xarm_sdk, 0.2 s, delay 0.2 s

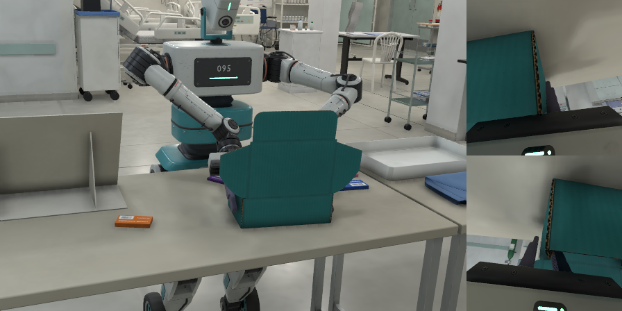R 640 -128 49, 80 -12 -58, 15 99 1, 30. L 680 105 31, 78 -12 -61, 16 99 1, 9. Base. Camera 1892 -666 607, -89 36 -29, 37 93 3
right.set_servo_cartesian([639.8, -128.0, 49.4, 179.5, 54.4, 170.7])
right.set_gripper_position(200)
left.set_servo_cartesian([680.2, 105.3, 31.1, 179.3, 52.2, 170.2])
left.set_gripper_position(62)
base.move(0.0, 0.0, 0.0)

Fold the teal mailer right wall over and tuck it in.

right.set_servo_cartesian([639.9, -131.8, 44.5, 179.9, 54.8, 170.8])
right.set_gripper_position(54)
left.set_servo_cartesian([680.3, 104.5, 22.8, 179.1, 53.7, 170.0])
left.set_gripper_position(49)
base.move(0.2, 0.0, 0.0)
